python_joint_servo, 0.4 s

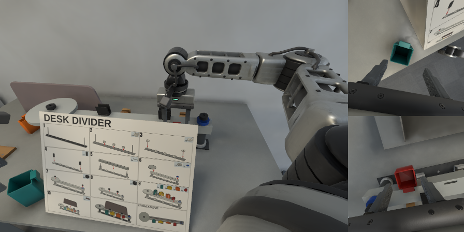R joints 89 69 -87 110 -90 91 -92, 405 -317 913, 0 0 -100, 72 69 0, 64. L joints 96 27 -103 70 -79 81 -48, 549 152 900, 0 -5 -100, -100 -1 0, 80. Torso joints 364. Base. Head -40 38. Camera 106 -56 1250, 60 -51 -62, -64 -76 0
right.servo_j([1.545, 1.200, -1.527, 1.925, -1.574, 1.593, -1.608])
right.gripper.move(0.064)
left.servo_j([1.679, 0.467, -1.793, 1.222, -1.385, 1.411, -0.836])
left.gripper.move(0.080)
torso.move(0.364)
base.move(0.000, 0.000, 0.000)
head.move(-0.700, 0.664)

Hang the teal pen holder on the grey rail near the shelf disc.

right.servo_j([1.544, 1.200, -1.526, 1.924, -1.573, 1.593, -1.609])
left.servo_j([1.653, 0.374, -1.807, 1.104, -1.406, 1.422, -0.919])
